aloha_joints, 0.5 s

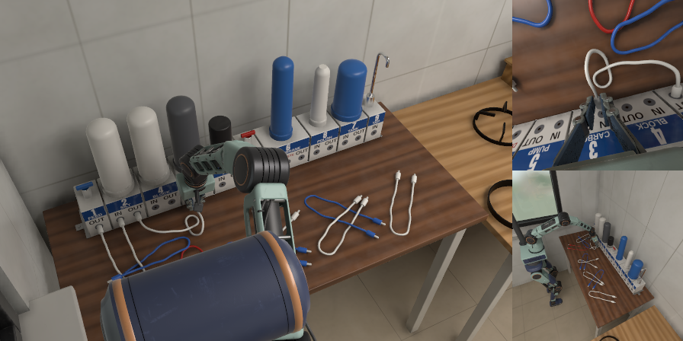R joints 20 57 26 82 -38 31 22, 694 -33 55, 31 0 -95, -1 100 0, 14. Torso joints 407. Base. Camera -308 193 1298, 62 -27 -74, -40 -92 -1
[0.344, 0.988, 0.446, 1.435, -0.665, 0.536, 0.387, 0.10, 0.407, 0.000, 0.000, 0.000]

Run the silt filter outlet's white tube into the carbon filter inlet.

[0.334, 1.015, 0.453, 1.380, -0.658, 0.564, 0.370, 0.00, 0.407, 0.000, 0.000, 0.000]
